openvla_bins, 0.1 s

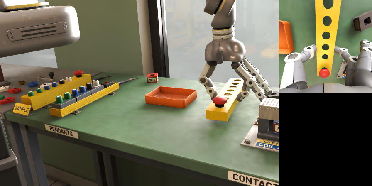R 266 3 900, 17 91 37, 87 4 -49, 51, tips 0 -38 175, 30 112 167, 0 36 178, -30 109 169. Base. Camera 371, -10 -94 -32

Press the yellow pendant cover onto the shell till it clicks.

123 118 127 127 119 125 60 128 128 128 128 126 129 128 128 128 128 126 129 128 128 128
